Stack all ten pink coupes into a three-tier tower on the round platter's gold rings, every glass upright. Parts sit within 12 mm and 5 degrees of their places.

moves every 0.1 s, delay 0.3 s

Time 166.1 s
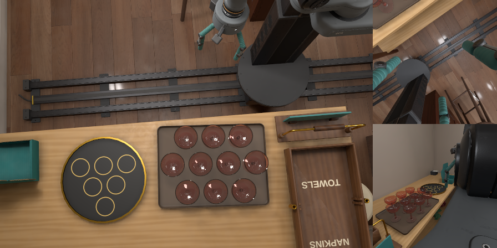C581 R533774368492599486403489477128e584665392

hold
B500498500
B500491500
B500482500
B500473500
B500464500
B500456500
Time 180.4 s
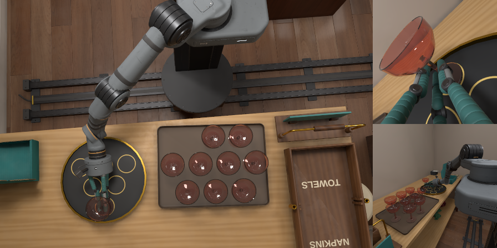C581 R424835228508532406400500492017e444764322

hold
hold
hold
R501500500500500500510
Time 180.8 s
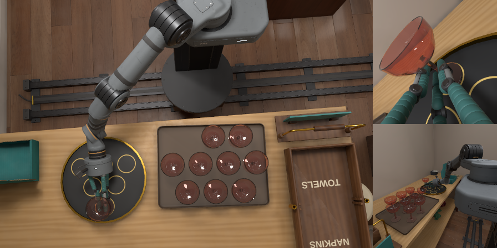C581 R424835228508532406400500492017e444764322

R501500500500500500509
hold
hold
hold
hold
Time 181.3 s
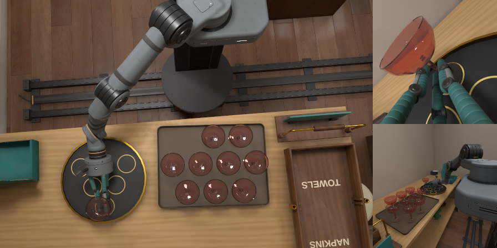C581 R424835228508533406400500492024e444764322

R500499505
R500497512
R499495521501500500500
R501494529502499500500
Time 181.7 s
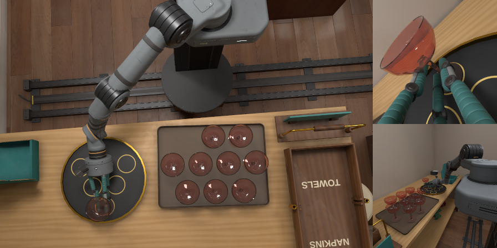C581 R424835229508532406400500492026e444764322

R508492537506495500500
R518490543509491501500
R528489544511488502500
R535490543512485502500
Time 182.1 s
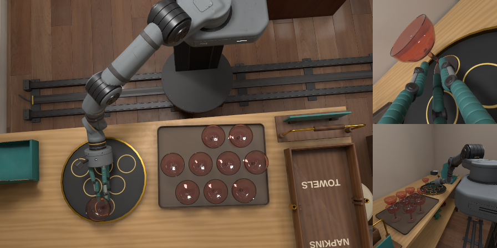C581 R426833241509537407401500490026e437751324

R540491539511483502500
R543492537508482502500
R546493536505481502500
R546494535502480501500
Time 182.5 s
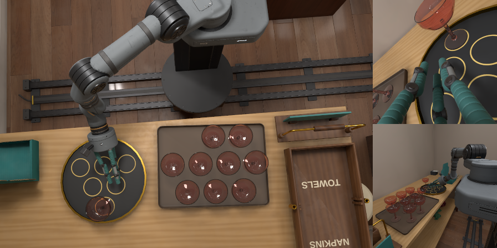C581 R439828259524552418404499471026e433732327

R545496535500480499500
R543498535498481497500
R538500532496484496500
R530502528495487495500
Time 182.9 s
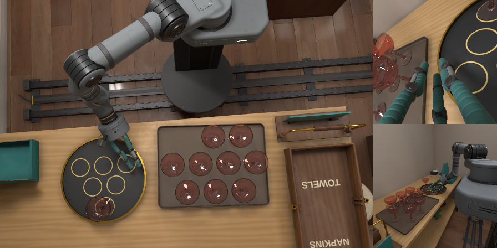C581 R457825272541556428414499450026e432726329

R521502520496491496500
R512501513498494497500
R506501506
hold
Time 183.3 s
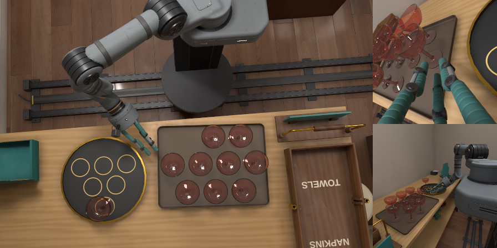C581 R471825285558549435426500433026e430729332

hold
hold
R503503498498500499500
R506506495497500497500
R512510488495500495500
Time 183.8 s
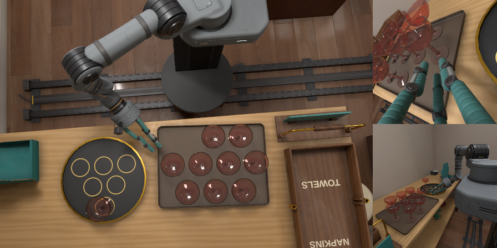C581 R474826287561548437428500430026e429731333

R518513482494500494500
R523515477494500494500
R525514475495500495500
R523511478
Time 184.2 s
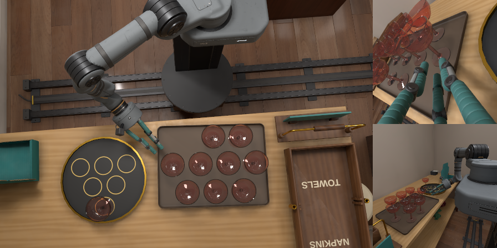C581 R477829283564540435429500430026e431742330

R518507482499501499500
R513504487
R509503491
R506502494
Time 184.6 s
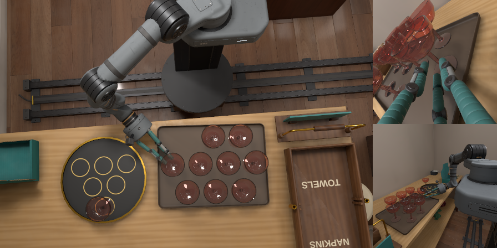C581 R487834273567532433429500430026e439752322

R504502496
R503501498
R501500499
hold
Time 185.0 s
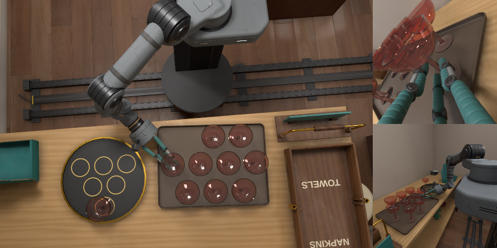C581 R491835269566532432428500430026e443753319

R499500500500500500474
hold
hold
hold
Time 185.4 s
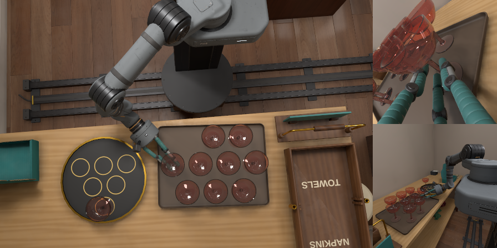C581 R491836269566532432428500430026e443753318

hold
hold
hold
hold
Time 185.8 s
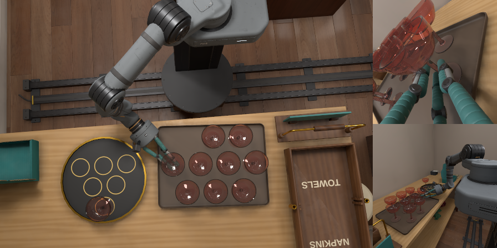C581 R491836269566532432428500430018e443753318

hold
hold
hold
hold
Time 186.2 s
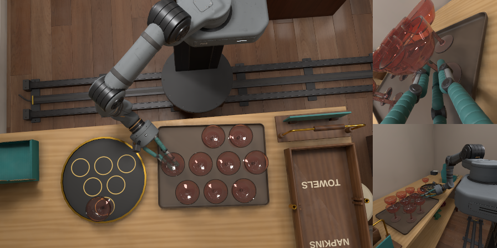C581 R491836269566532432428500430017e443753318

R499496501
R498491501
R493483500499501500500
R488477499499503500500
R479473498500505500500
R471472496500508500500
R462475493499511500500
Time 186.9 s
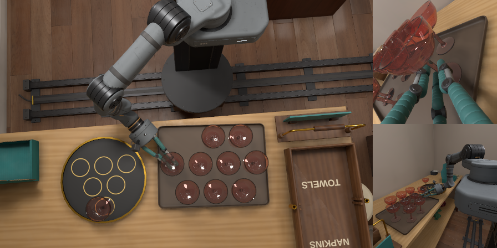C581 R490832269566532432428500431017e441749319

R456481492499513499500
R452490491499514499500
R450497489500515500500
R450504488500515500500
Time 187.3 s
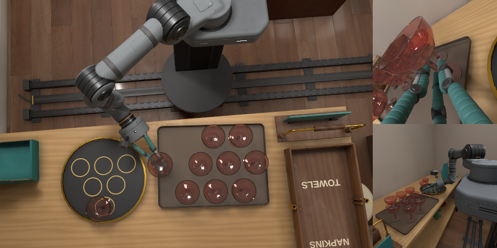C581 R475820267555533423419499442017e435736324

R452510486500515500500
R456515485500514500500
R461517484500513501500
R469516486500510501500
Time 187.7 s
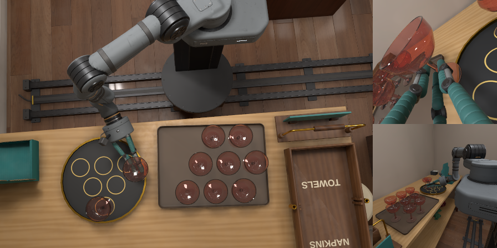C581 R454819263537532413408500460017e431738330

R478514488501507501500
R485510491501505500500
R491507494500504500500
R495503497
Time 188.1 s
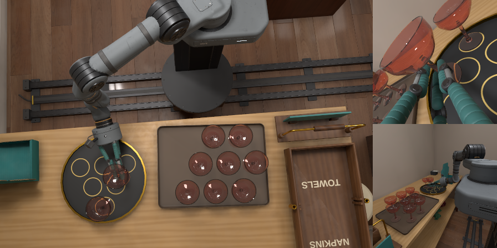C581 R438826257523532408403500475017e431745330

hold
hold
hold
R501500500
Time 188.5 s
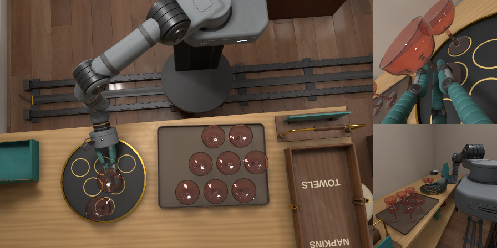C581 R434829254519532407402500480017e432747330

hold
R501500500
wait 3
R500501500
R500502498
R500503497
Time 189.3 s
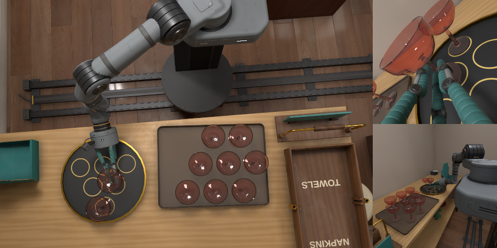C581 R435829254519532407402500480017e432747329

R500503497
R499503497
R499503497
R500503497
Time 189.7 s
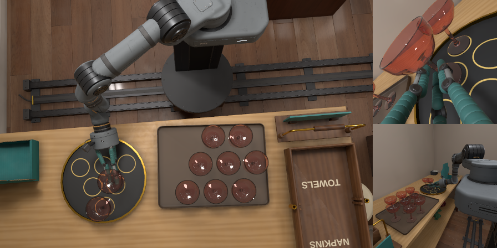C581 R435830253519532407402500480017e433749329

R500504497
R500504497
R499503497
R499503497
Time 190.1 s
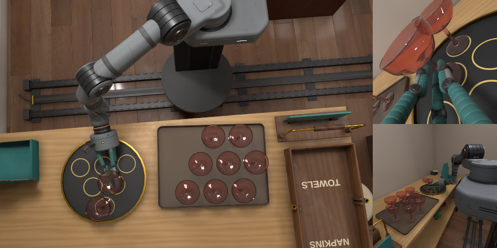C581 R435832252519532407402500480017e433751328

R500504498
R500504498
R499503498
R499503499
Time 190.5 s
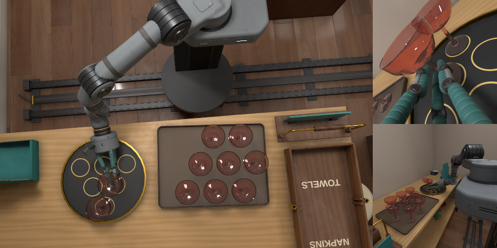C581 R434833251519532407402500480017e434752328

hold
R500501501
R500501501
R500502500
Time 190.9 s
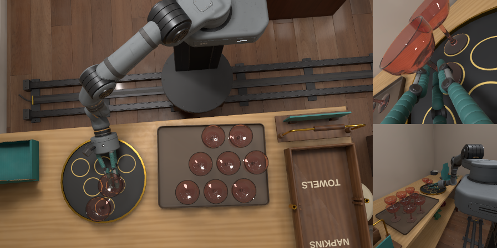C581 R434835250519532407402500480017e435754328

R500500500
hold
hold
hold
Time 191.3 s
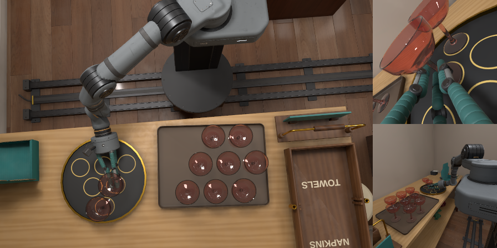C581 R434835250519532407402500480017e435755328

hold
hold
R500500500500500500510
R500500500501500500509
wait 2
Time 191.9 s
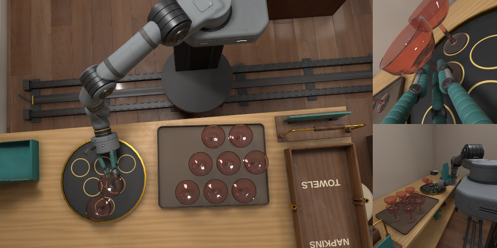C581 R434835250519532407402500480017e435755328

hold
hold
R500499505
R499497510
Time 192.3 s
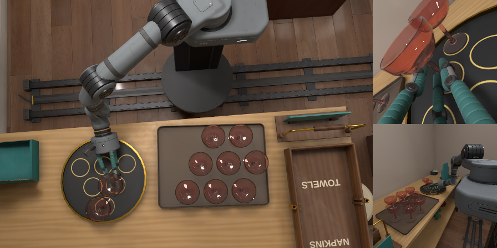C581 R434835250519533408402500480026e435754328

R497495519
R498494525500499500500
R505493531503496501500
R515493535506492502500
R527492535509488503500
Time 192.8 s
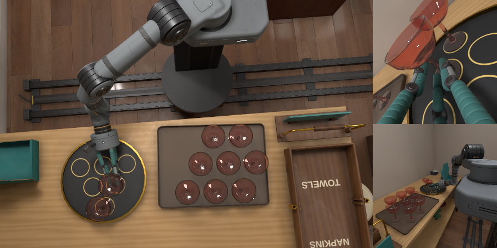C581 R434834254519533408402500480026e433752330

R536492534510485503500
R541493532509483503500
R544494529508483503500
R547494527506482503500
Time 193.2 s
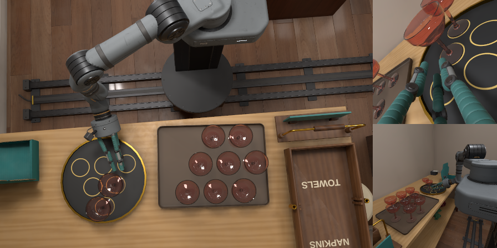C581 R440831269526541413404499471026e427742336

R550494525505481502500
R551495524503480502500
R552496524502480501500
R551497524501481500500
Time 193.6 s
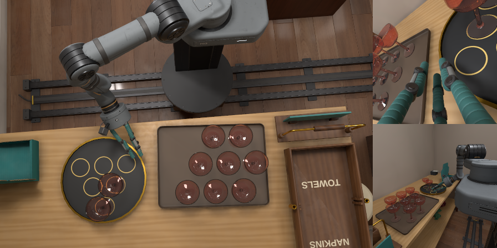C581 R461827283545553428416499446026e428728334

R550497524500481498500
R549499525498481497500
R546501525497483496500
R539501522498486495500
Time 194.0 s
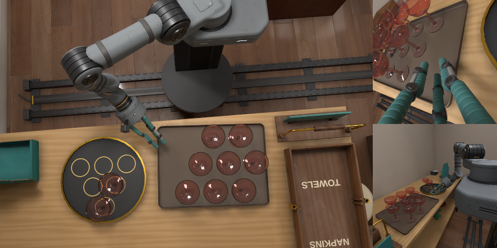C581 R483825293562556444433500425026e432726329

R530501518498488495500
R521501513499491497500
R513501509499495498500
R506501505
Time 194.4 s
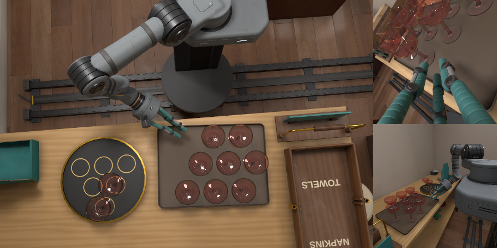C581 R501825303576550459453500412026e435732324

R501500501500499499500
hold
hold
R504503499499500499500
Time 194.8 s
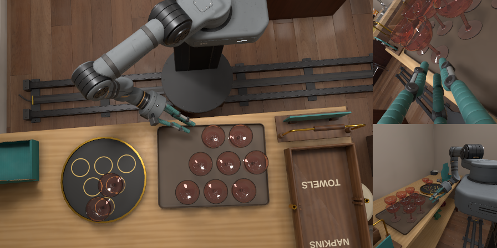C581 R506826306580547463458499409026e435734323

R508506497499500497500
R516510492498500494500
R524514489497500492500
R531515487497501493500
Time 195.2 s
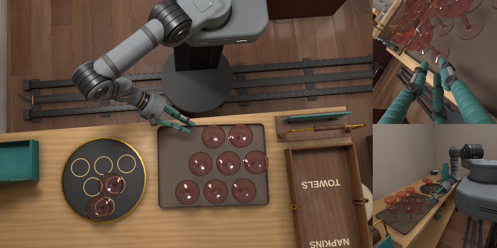C581 R507827306581545463459500409026e436737322

R533514485497501495500
R530511487498501497500
R524508490
R516504493500500500500
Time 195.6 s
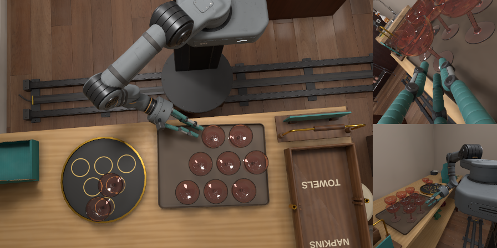C581 R518832300585535462459500409026e445751315

R511503495
R508502496
R506501497
hold
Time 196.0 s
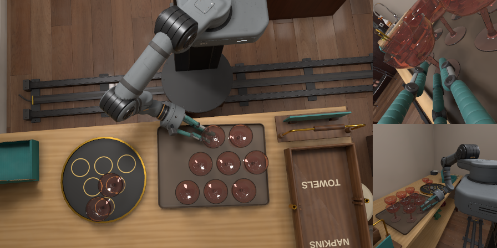C581 R527835296586533461459500409026e453755309

hold
R500500500500500500474
hold
hold
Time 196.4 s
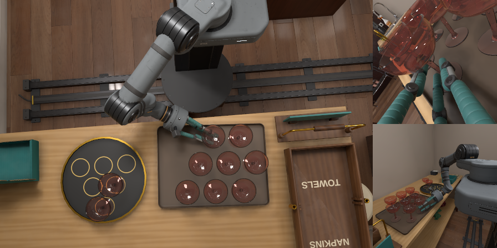C581 R530836295586533461459500409026e454756308

hold
hold
hold
hold
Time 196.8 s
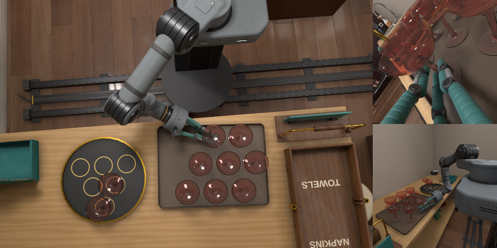C581 R530836295586533461459500409018e454756308

hold
hold
hold
hold
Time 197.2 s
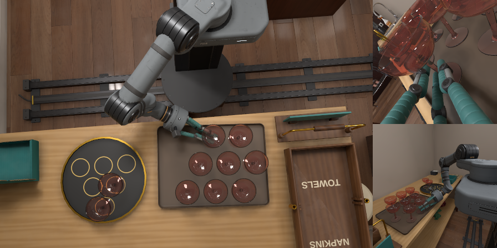C581 R530836295586533461459500409017e454756308

hold
hold
hold
R499500501
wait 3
R499495500
R497489501
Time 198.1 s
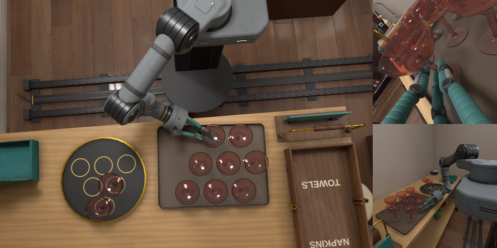C581 R529836295586533461459500409017e454756308

R493481501499502500500e494483501
R487474501499503499500
R474471500500505499500
R463473498500508499500
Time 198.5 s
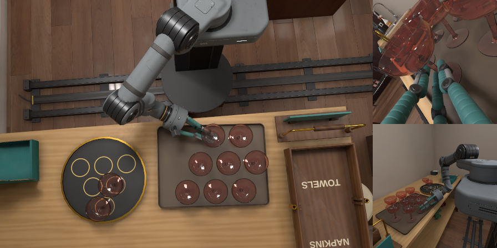C581 R529833296586533461459500409017e453751308

R454477496499510499500
R449482496499511499500
R446486495500512499500
R446489495500512499500
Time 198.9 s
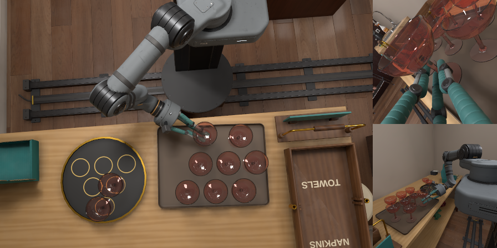C581 R516821295581533453450500414017e440740318

R445491494500513500500
R445492493500513500500
R445494493499513500500
R444495492499513500500
